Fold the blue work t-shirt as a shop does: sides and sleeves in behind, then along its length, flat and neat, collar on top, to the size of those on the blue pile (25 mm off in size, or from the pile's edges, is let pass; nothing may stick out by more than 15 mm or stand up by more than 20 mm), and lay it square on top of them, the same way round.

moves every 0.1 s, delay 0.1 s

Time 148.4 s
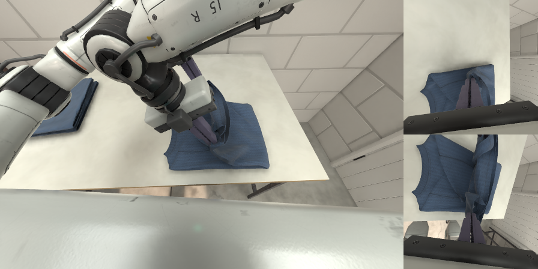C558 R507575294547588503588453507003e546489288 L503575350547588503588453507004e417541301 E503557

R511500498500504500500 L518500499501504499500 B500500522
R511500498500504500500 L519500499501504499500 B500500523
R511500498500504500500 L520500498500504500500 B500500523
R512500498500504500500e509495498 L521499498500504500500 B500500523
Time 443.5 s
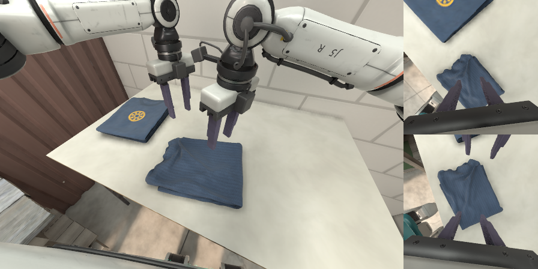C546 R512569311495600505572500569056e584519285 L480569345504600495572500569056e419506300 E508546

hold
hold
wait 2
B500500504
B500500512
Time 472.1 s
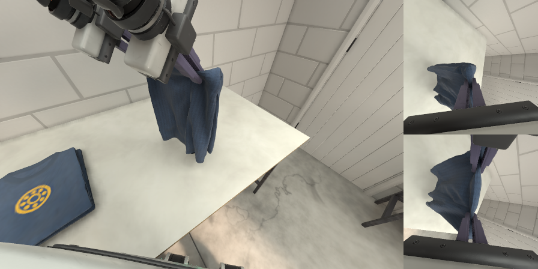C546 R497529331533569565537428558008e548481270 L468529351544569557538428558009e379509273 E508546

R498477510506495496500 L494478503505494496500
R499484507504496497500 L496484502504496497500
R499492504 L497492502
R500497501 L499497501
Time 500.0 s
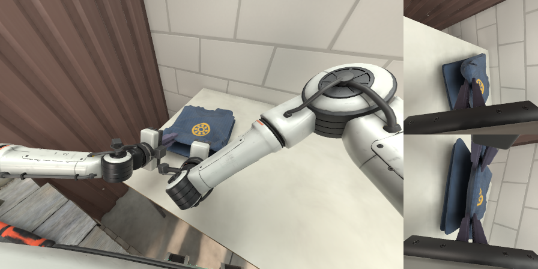C546 R506596334523549584514413547008e552521289 L472596346533549581517413546009e379543278 E508546

R504473512497499499500 L504473512497500502500e503479508
R505473512497500500500 L504474512498500502500
R504474513 L504474513498500501500
R505473514498499500500 L504473514498500501500
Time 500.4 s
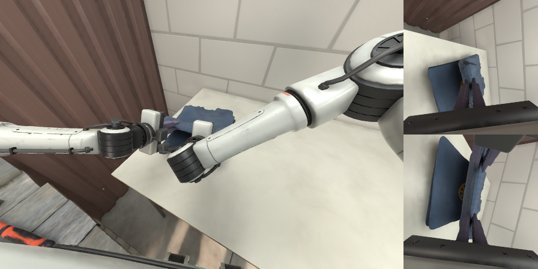C546 R508584339523552582513415551008e558512288 L474584351532553579520415549009e380534281 E508546

R505473514498499500500 L504473514499501501500
R505473513498500500500 L504473514499501501500
R504473512498500500500 L504473513499500501500
R504473511e509483493 L503473511499500501500
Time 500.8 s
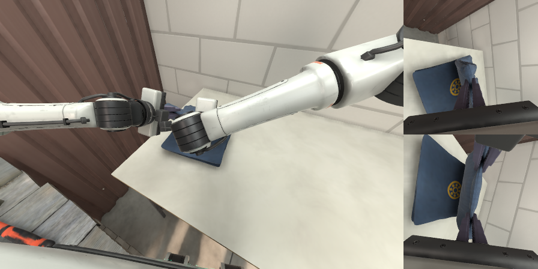C546 R510572345522555581513417554008e564506286 L476572357532555577522416550009e383528283 E508546

R504473509499499499500 L503473509499500501500
R502473506498499499500 L502473506498500501500e506482503
R501472503497500500500 L500472504498500502500
R501470500497500501500 L500470501497500502500
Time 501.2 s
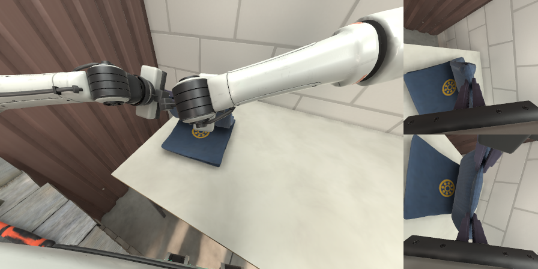C546 R511562348521557579512418556008e566501283 L477562360531557576524418552009e384523284 E508546

R500469498497500501500 L499469498497500501500
R499467496496500500500 L498467497497500501500
R498467495496500500500 L498467496496500502500
R498468494496500501500 L498468494496500502500
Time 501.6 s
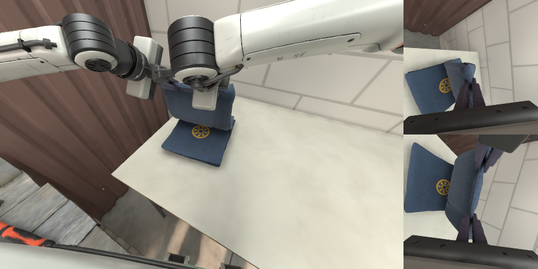C546 R510546347520562576512421561008e569493279 L476546359530562573527421556009e386514284 E508546

R499471493496500501500 L498471494497500502500e503483497
R498474493496499501500 L497474493497500501500
R498479492496499501500 L497479492496499501500
R499484491496498500500 L498484491495498502500
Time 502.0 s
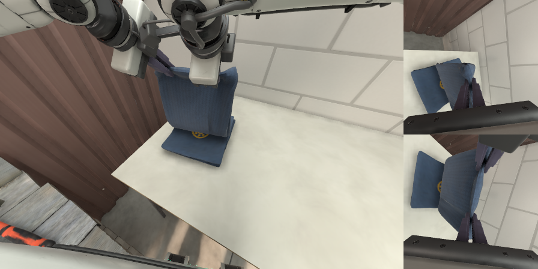C546 R509536344519566573513425565008e570490277 L475536356529565570528424559009e387509283 E508546

R501487489495497501500 L500487488495496502500
R503488486494496501500 L502488483494494502500
R505489483494496501500 L504489479494494502500
R507490480494496501500 L505490476494494502500
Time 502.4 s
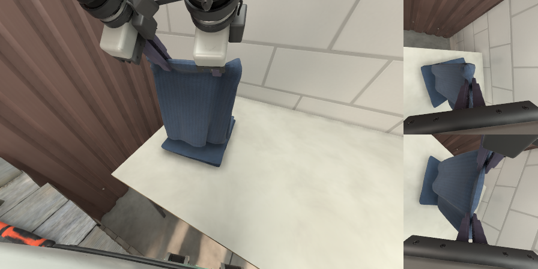C546 R510529338513572568510431572008e574487274 L476529348522572565526431568009e392502284 E508546

R508491478494496501500 L506491472494494501500
R509493476494496501500 L508492469494494501500e513480498
R511494474494496501500 L509494466494495502500
R512495473494496501500 L510496465493495502500
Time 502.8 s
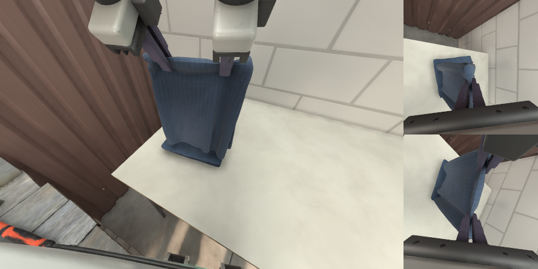C546 R514526327508578562507437578008e582486270 L479526335515578561521437575009e398494283 E508546

R509498477495497501500 L508498471494495501500
R506500484496498501500 L505499479496497501500
R503500492 L502500489
R501500497 L501500497499499500500
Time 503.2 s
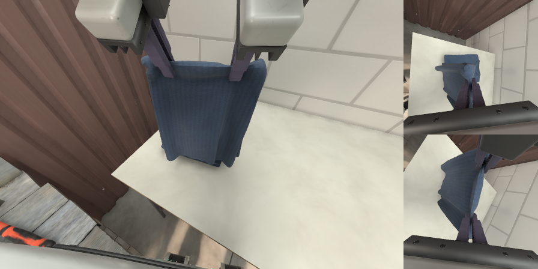C546 R517525320504581558505442581008e587486268 L482525325511581557518442579009e402490284 E508546

hold
R500500500499500500500 L500500500
hold
hold
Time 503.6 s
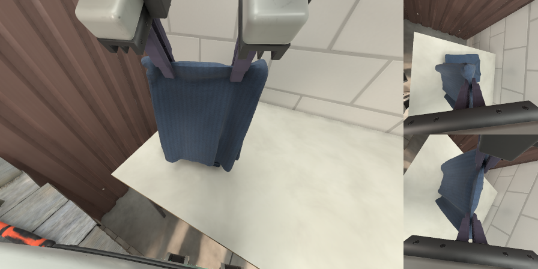C546 R517525320504582557505442582008e587486268 L482525325511582557518442580009e402490284 E508546

hold
B500500496
B500500486
B500500471
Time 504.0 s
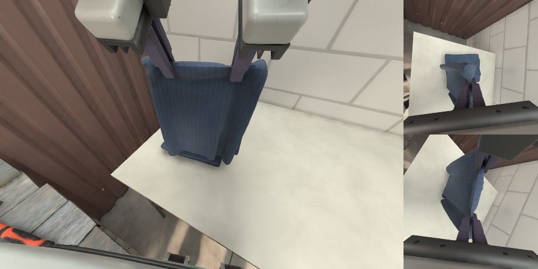C546 R517525320504582557505442582008e587486268 L482525325511582557518442580009e402490284 E508546

R502500500 L501500500 B500500456
L502500500 B500500444
B500500436
B500500431
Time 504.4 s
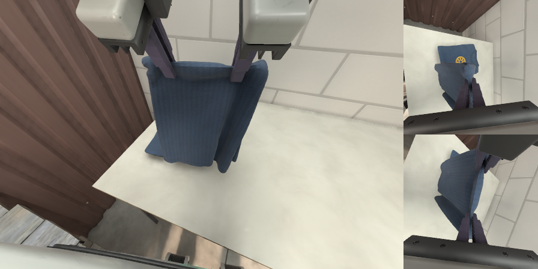C546 R517526320504582557505442582008e587486268 L482525325511582557518442580009e402490284 E508546

R501499499 L500500500500501500500 B500500429
B500500431
R500500500 B500500437
R500500500500501499500 B500500447
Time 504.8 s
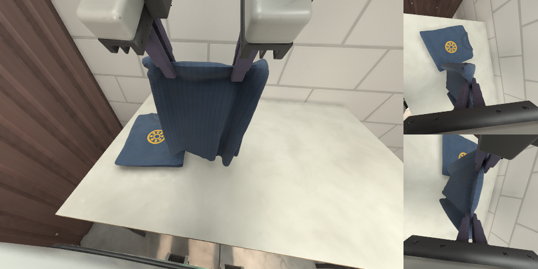C546 R518525320504582558505442582008e586486270 L482525325512582557518442580009e400490281 E508546

R499500500 B500500459
B500500474
L499499499 B500500489
R499500500 L498499499
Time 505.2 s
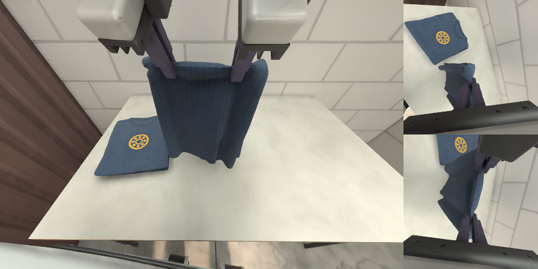C546 R517525320505582558505442581008e586486268 L482525325511582557518442580009e402490284 E508546

hold
L499500500
R501499500500500501500
hold
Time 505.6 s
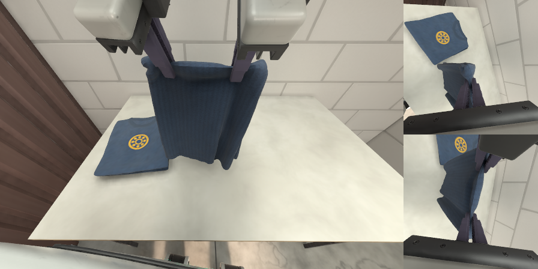C546 R517525320505582558505442581008e587486268 L482525325512582557518442580009e402490284 E508546

R500500500
hold
hold
L500500500
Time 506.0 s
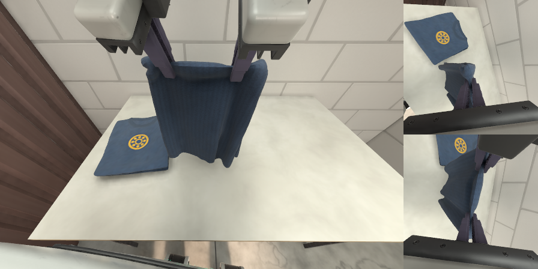C546 R517525320505582558505442581008e587486268 L482525325512582557518442580009e402490284 E508546

hold
hold
hold
hold
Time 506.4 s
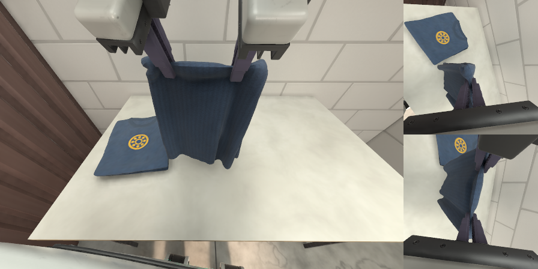C546 R517525320505582558505442581008e587486268 L482525325512582557518442580009e402490284 E508546

hold
hold
hold
hold
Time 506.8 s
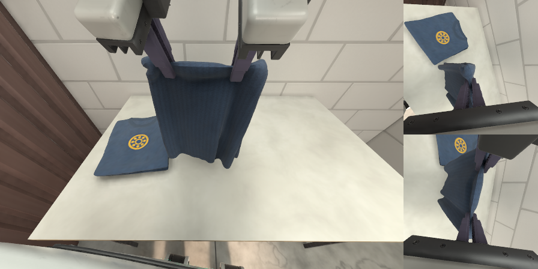C546 R517525320505582558505442581008e587486268 L482525325512582557518442580009e402490284 E508546

hold
hold
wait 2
R504500494497500501500 L504500494497500501500
R508500487494501501500 L508500487494500501500
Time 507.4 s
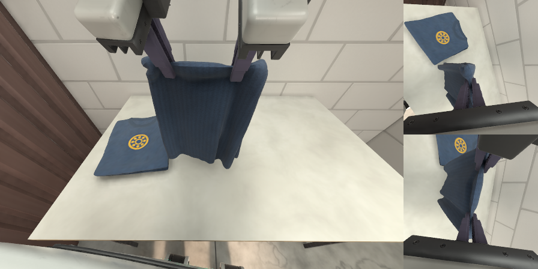C546 R517525320504582557505443582008e587486268 L482525325512582556518443580009e403490284 E508546

R512501480490501501500 L512500480490499502500
R514501475487501502500 L514501475488499502500
R514502473486501502500e512498491 L514502472487499502500
R512503472486501502500e510494488 L512503472486499502500
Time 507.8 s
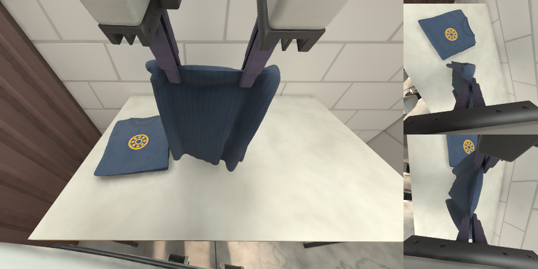C546 R523526310503590544507456590008e592486265 L488526315509590543518456588009e410486286 E508546

R509504472486501502500e508497492 L508504472486499502500
R506504473486501502500e506500496 L506505472486499502500
R503505473486501501500e503498496 L503505473486499502500
R500505472486501501500e501495494 L500505473486498502500
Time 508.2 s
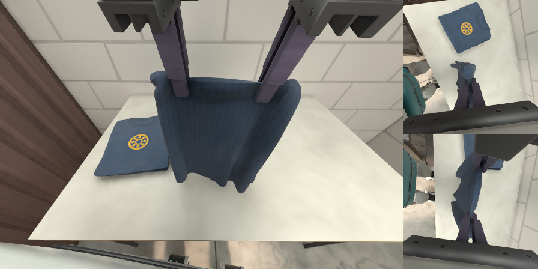C546 R526528298500597525509475596008e595485262 L491528303506597524518475595008e416485287 E508546

R497506470485502502500e500497497 L497506469485498502500
R496508468485502502500 L496508467484498502500
R496510470484502502500 L496510471484498502500
R497513476485502501500 L496513476485498503500
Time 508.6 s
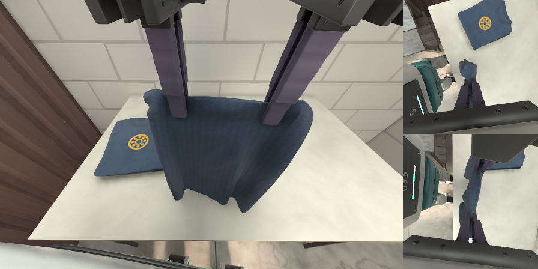C546 R525530287498600506512494599008e595485262 L490530292503600506516494599008e417486288 E508546

R498519487488501501500 L498519487488499502500e499510507
R499524497491501501500 L500524498491500501500
R501522507494501501500 L501522508494500501500
R502518516496500501500 L502518515496500501500
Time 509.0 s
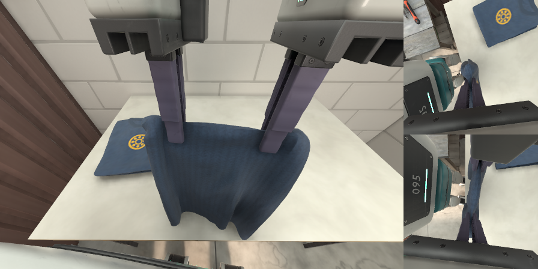C546 R524539281497599487514513598008e596491267 L489539286500599486514513598008e417492293 E508546

R504515523497500501500 L503515522
R504513528498500500500 L503513528498500500500
R504514528498500500500 L504514528497500500500
R504515526e495508508 L503515526e506509506
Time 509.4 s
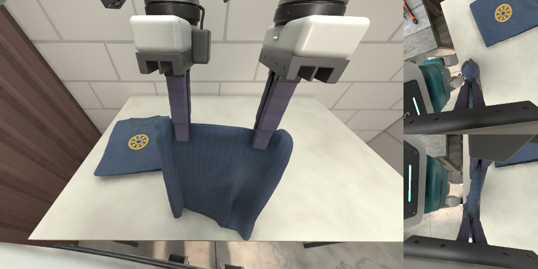C546 R526546291495598483514518597008e595497272 L491546296499598482514518597008e420498297 E508546

R504516524499500500500 L503517524499500501500e506507505
R503517522499500500500 L503517522
R503518522499500500500 L503518523499500500500
R503518523499500500500 L503518523499500500500
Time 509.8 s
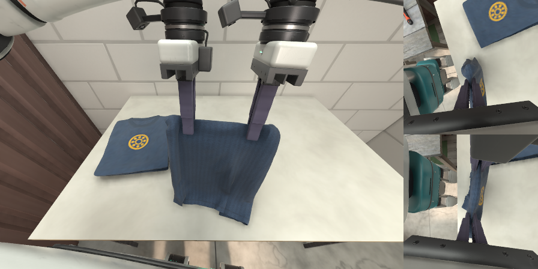C546 R527554301495598480514520597007e592501275 L492554306498598480514520597008e423502300 E508546

R503519522 L503519522
R503519521 L503519521
R503519521 L503519521
R503520521 L503520521
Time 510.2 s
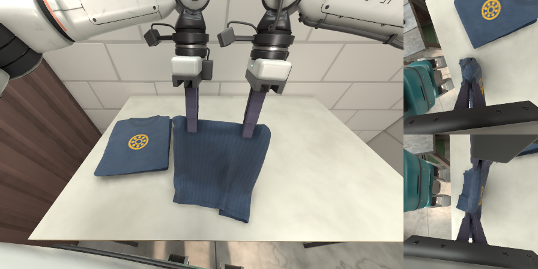C546 R529562311495598479514521597007e590506279 L494562316498598479514521597008e426508302 E508546

R503521521 L503521520e508509504
R503520521 L503520520e508508503
R503520520501500500500 L503520520e508509503
R503521520 L502520520501500500500
